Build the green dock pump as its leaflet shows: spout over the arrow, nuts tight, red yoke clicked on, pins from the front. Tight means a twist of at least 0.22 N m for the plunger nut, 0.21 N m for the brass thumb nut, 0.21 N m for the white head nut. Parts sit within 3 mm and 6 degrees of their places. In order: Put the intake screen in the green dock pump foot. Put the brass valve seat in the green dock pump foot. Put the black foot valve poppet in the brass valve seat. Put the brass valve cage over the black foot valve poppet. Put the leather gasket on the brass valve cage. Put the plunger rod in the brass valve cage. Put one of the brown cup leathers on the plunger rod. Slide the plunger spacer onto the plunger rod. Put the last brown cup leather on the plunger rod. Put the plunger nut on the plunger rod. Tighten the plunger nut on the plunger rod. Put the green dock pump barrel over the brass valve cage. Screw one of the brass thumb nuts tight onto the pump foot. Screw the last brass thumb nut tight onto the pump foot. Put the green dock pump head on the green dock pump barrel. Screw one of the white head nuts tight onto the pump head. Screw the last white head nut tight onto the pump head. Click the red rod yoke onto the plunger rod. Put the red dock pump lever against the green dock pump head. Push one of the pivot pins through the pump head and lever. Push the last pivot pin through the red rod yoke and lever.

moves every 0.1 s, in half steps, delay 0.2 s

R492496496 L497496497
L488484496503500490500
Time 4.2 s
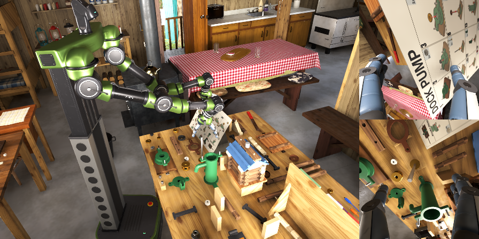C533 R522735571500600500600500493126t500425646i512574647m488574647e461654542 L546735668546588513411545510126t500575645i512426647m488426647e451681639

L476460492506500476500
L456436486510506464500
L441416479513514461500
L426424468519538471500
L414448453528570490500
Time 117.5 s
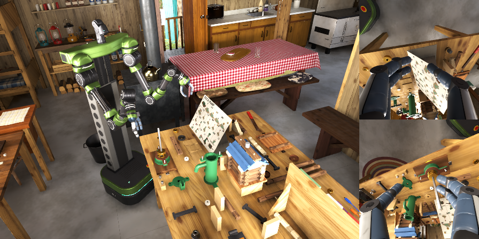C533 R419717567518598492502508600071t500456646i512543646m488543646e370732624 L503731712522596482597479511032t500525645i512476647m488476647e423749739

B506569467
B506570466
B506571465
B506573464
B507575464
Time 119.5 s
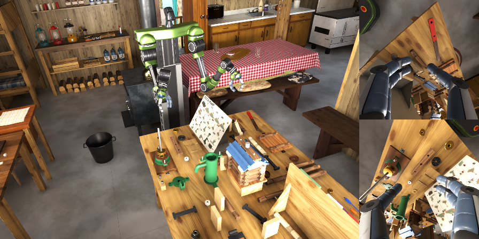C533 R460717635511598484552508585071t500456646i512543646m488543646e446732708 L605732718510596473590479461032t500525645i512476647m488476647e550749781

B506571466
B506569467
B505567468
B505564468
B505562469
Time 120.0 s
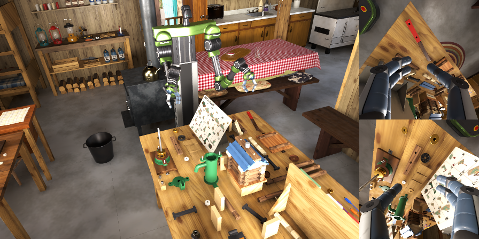C533 R475717647509598483562508578071t500456646i512543646m488543646e471732722 L630732711507596472584480450032t500525645i512476647m488476647e582749781

B505560471
B504558472
B504555473
B504553474
B504550476
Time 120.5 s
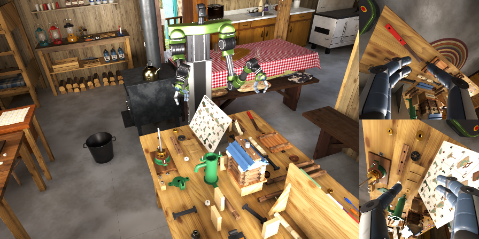C533 R489717656507598482570508571071t500456646i512543646m488543646e493732731 L649732702504596472578480441032t500525645i512476647m488476647e610749778

B503547477
B503544479
B503541481
B503537482
B502533483
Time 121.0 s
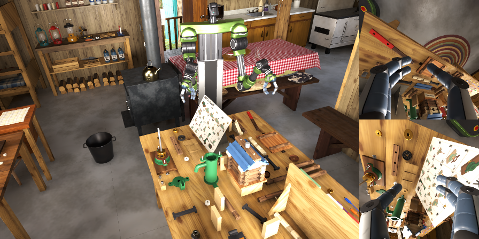C533 R501717662505598481576508564071t500456646i512543646m488543646e511732736 L665732694501596471573480435032t500525645i512476647m488476647e632749773

B502530485
B502527487
B501524489
B501520490
B501516492
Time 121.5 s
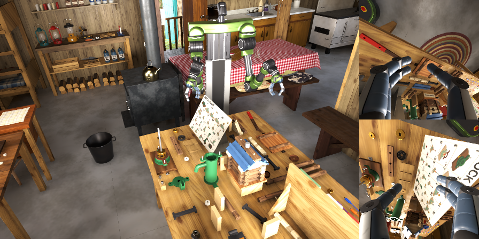C533 R509717666504598481580508560071t500456646i512543646m488543646e523732739 L674732688500596471569480430032t500525645i512476647m488476647e646749768

B501513494
B500509496
B500505497
hold
hold
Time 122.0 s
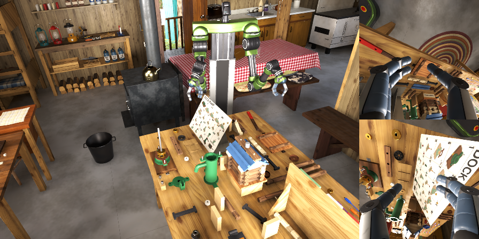C533 R513717667504598481581508558071t500456646i512543646m488543646e529732740 L679732685499596471567480429032t500525645i512476647m488476647e653749766

hold
hold
hold
hold
B499502498
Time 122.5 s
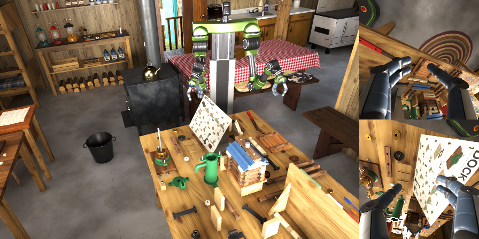C533 R513717667504598481581508558071t500456646i512543646m488543646e529732740 L679732685499596471567479429032t500525645i512476647m488476647e653749766

B497507493
B495514486
B493520479
B491527473
B488533467
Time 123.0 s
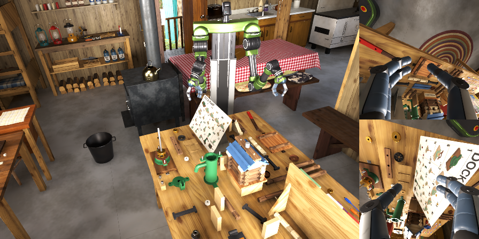C533 R512717671504598481583508555071t500456646i512543646m488543646e532732744 L678731684498596471565479427032t500525645i512476647m488476647e656749766

B487538461
B485543455
B484549450
B482554446
B481557442
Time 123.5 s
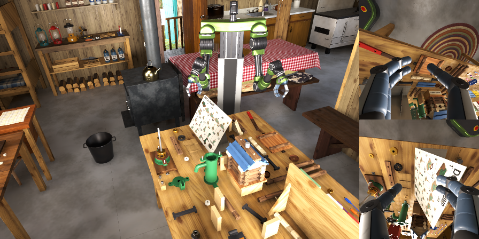C533 R512717686501598481589508545071t500456646i512543646m488543646e539732755 L679731680495596472556479420032t500525645i512476647m488476647e666749763

B480561438
B480565434
B479568431
B478570429
B477572428
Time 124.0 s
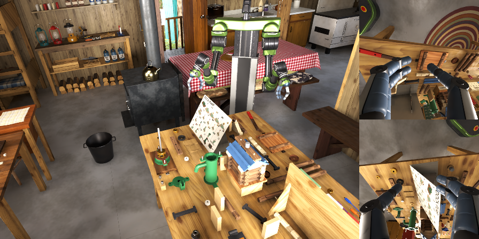C533 R518717716497598481597508523071t500456646i512543646m488543646e563732779 L678731670488596474535479409032t500525645i512476647m488476647e687749753

B477573426
B478573426
B478573426
B478573427
B478571427
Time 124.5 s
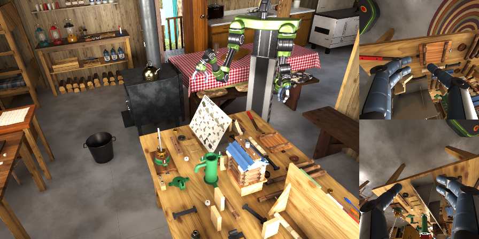C533 R530717743492598482600508499071t500456646i512543646m488543646e586732793 L675731661482596477512479403032t500525645i512476647m488476647e702749741

B478569429
B479567432
B479564435
B481560439
B482556443
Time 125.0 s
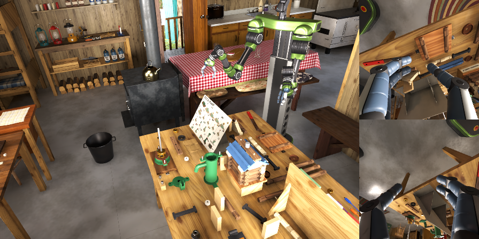C533 R550717769488598485596508474071t500456646i512543646m488543646e617732802 L670732652477596483487479403032t500525645i512476647m488476647e716749723

B483552447
B484547451
B486542457
B487537463
B489531469
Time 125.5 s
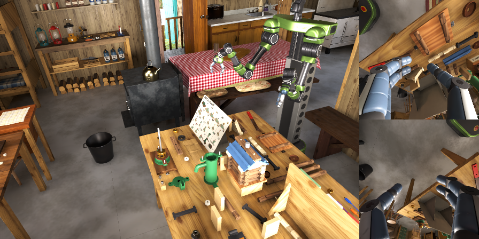C533 R570717784485598488589508455071t500456646i512543646m488543646e642732804 L663732646474596488468480408032t500525645i512476647m488476647e723749706

B491524475
B493518481
B495512487
B498506494
B501504500
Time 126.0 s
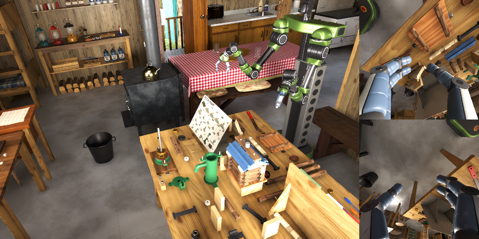C533 R582717791484598490583508445071t500456646i512543646m488543646e656732803 L660732643473596491458480412032t500525645i512476647m488476647e726749697

B504508506
B508516510
B512523514
B515531518
B517538523
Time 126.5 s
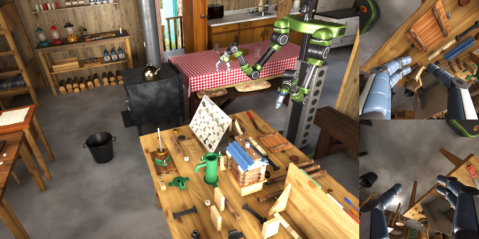C533 R582717787484598489584508446071t500456646i512543646m488543646e657732798 L661731640473596490458479412032t500525645i512476647m488476647e726749692

B520544527
B523549530
B525554533
B526559536
B528562538
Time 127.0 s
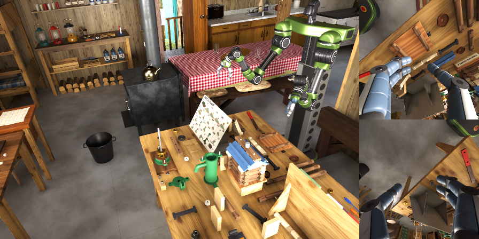C533 R580717750485598488588508453071t500456646i512543646m488543646e653732767 L671731609474596488466479408032t500525645i512476647m488476647e731749668

B529565540
B530567541
B530569541
B530568541
B530568541
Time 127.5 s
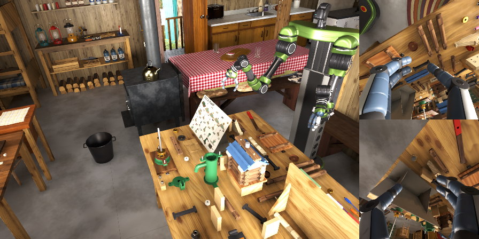C533 R583717690487598486594508466071t500456646i512543646m488543646e653732718 L692732564476596485479479404032t500525645i512476647m488476647e744749631

B530566541
B529564539
B527560537
B525557534
B524552532
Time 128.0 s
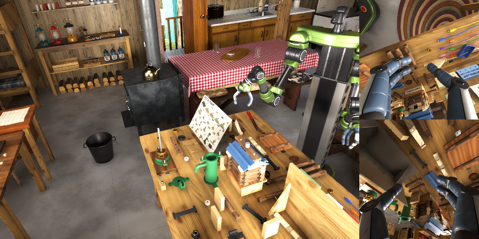C533 R595717628489598484598508480071t500456646i512543646m488543646e660732666 L722732519478596482493480402032t500525645i512476647m488476647e763749593

B522547529
B519540525
B515534520
B513527516
B510520512
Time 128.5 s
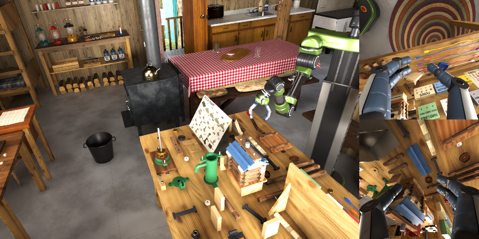C533 R611717583490598483599508491071t500456646i512543646m488543646e670732628 L748732488480596479504480402032t500525645i512476647m488476647e781749567

B506512508
B502505504
hold
hold
hold
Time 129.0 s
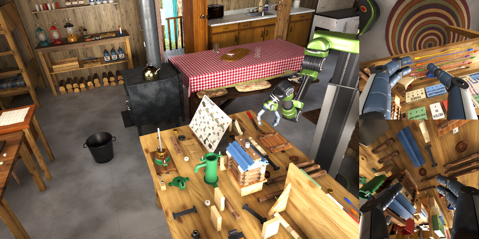C533 R617717567491598483600508495071t500456646i512543646m488543646e675732615 L759732478481596479508480402032t500525645i512476647m488476647e788749558

hold
hold
hold
hold
hold
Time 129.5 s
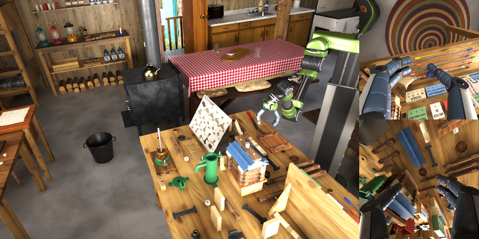C533 R617717568491598483600508495071t500456646i512543646m488543646e675732615 L758732479481596478508480402032t500525645i512476647m488476647e788749558

hold
hold
hold
R501528487499506496500
R504560471499512492500
R506598449501518491500
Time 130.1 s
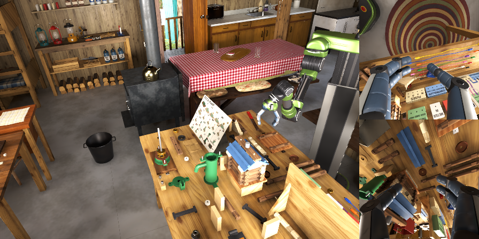C533 R617717568491598483600508495071t500456646i512543646m488543646e675732615 L758732479481596478508479402032t500525645i512476647m488476647e788749558

R513624431505520492500
R515640420509518495500
R514648416509516497500
R505648415508510499500
R495646419506506500500
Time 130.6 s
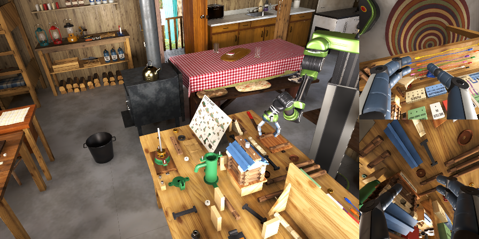C533 R618735558495599485599503485071t500456646i512543646m488543646e681735615 L758732479481596478508479402032t500525645i512476647m488476647e788749558

R485634426
R479620437499502498500
R477602451497502497500
R479582465494502496500
R484554480
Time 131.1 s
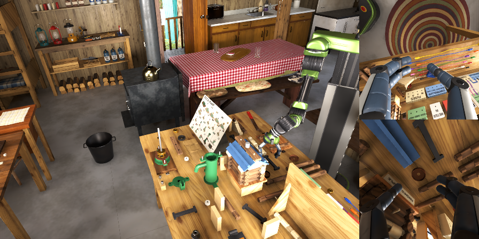C533 R617762543495599491598503480071t500456646i512543646m488543646e684735612 L758732479481596478508479402032t500525645i512476647m488476647e788749558

hold
R497508497
hold
hold
hold
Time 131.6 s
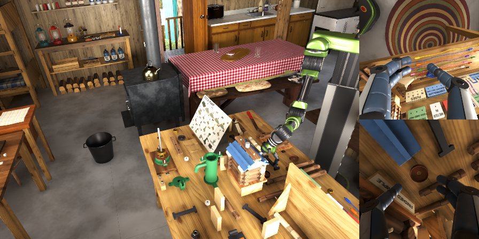C533 R614773538497599489598500479071t500456646i512543646m488543646e682733610 L758732479481596478508479402032t500525645i512476647m488476647e788749558

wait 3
R520482490500502500500
R538466482503506501500
R553452482504510500500
R552454491506514500500
R521482505504518499500
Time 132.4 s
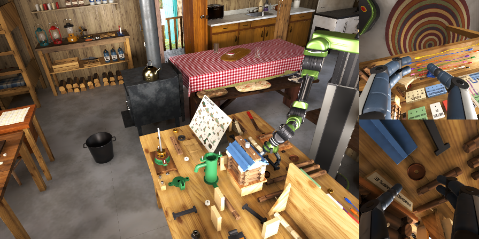C533 R617771536497599489597501478071t500456646i512543646m488543646e683733609 L758732479481596478508479402032t500525645i512476647m488476647e788749558

R484514514499520498500
R459536517495520498500
R452542514493518498500
R465530509
hold
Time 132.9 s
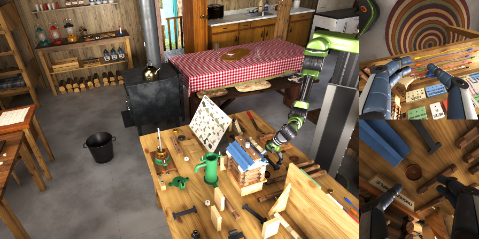C533 R618770537496599490594500466071t500456646i512543646m488543646e683732607 L758732479481596478508480402032t500525645i512476647m488476647e788749558

hold
hold
hold
R500500504500502500500
hold
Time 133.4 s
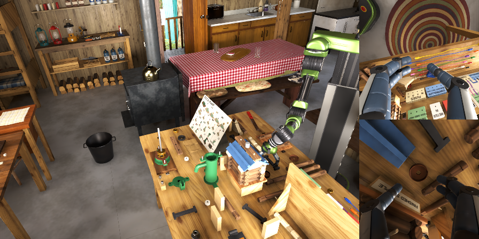C533 R615773537496599488593499463071t500456646i512543646m488543646e681731608 L758732479481596478508480402032t500525645i512476647m488476647e788749558

hold
R501498502
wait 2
R499522498
R499546496501498502500
R498566494
R498572494
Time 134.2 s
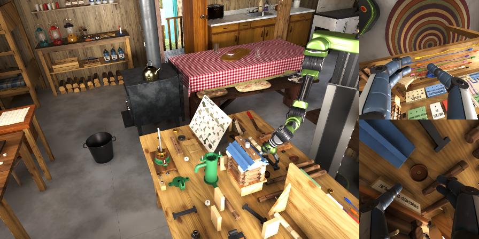C533 R614775537496599488592499462071t500456646i512543646m488543646e681731608 L758732479481596478508480402032t500525645i512476647m488476647e788749558

R498566494
R499558496
R499548496
R499538498
R500524500
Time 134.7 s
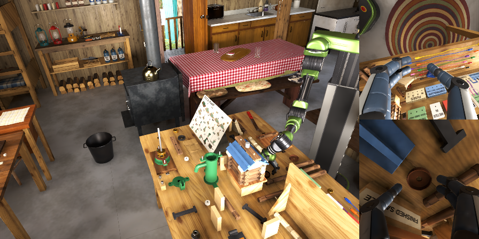C533 R614786536496599489593500463071t500456646i512543646m488543646e681731607 L758732479481596478508480402032t500525645i512476647m488476647e788749558

hold
hold
hold
hold
Rt500508500i500491501m500491500
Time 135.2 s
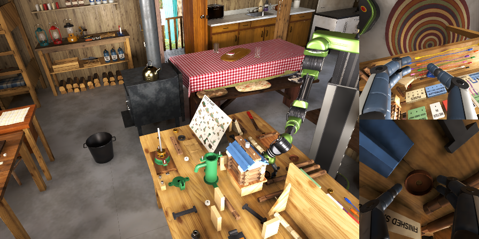C533 R614791535496599489593500463071t500456646i512543646m488543646e681730606 L758732479481596478508479402032t500525645i512476647m488476647e788749558

Rt500512500i500488501m500488500
Rt500504500i500496501m500498500
Rt500503499i500493500m500498500
Rt500506498i500490499m500495499
Rt500510498i500487499m500491499
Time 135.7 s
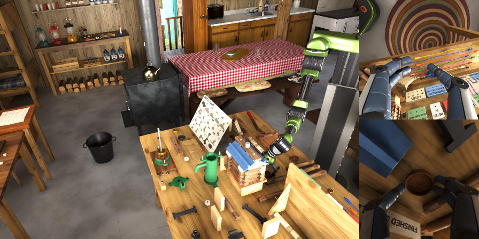C533 R614791535496599489593499463059t500463645i512541646m488537647e681730606 L759732479481596478508480402032t500525645i512476647m488476647e788749558

hold
Rt500508499m500492499
Rt500508499i500490500m500491499
Ri500490500
Rt500507499i500489499m500492499
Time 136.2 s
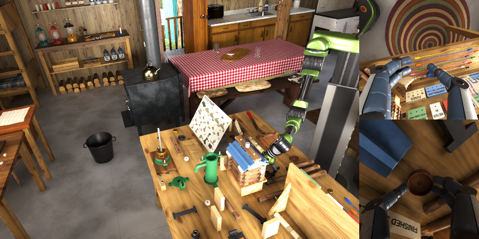C533 R614791535496599488593499463048t500469644i512536646m488532646e681730606 L758732479481596478508480402032t500525645i512476647m488476647e788749558

Rm500492499
Rt500505500m500494499
Rt500503500i500494500m500496499
Rt500501501i500496501m500498500
R500494504t500499500i500497501m500499500 L488504513502504499500t500508501i500492500m500492500
